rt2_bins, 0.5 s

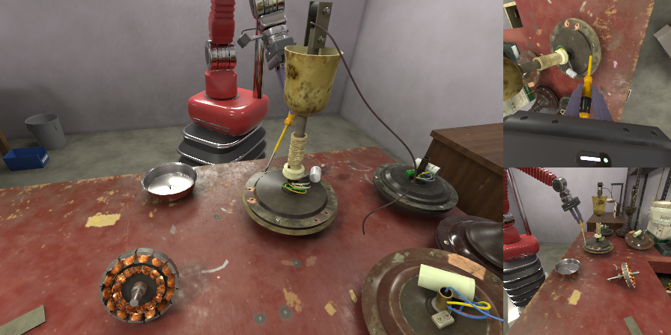R 397 505 222, 14 44 -89, -75 -54 -38, 23. Camera 1030 728 479, -73 -39 -57, -50 87 4

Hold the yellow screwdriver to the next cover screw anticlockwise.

0 128 116 125 128 128 166 254
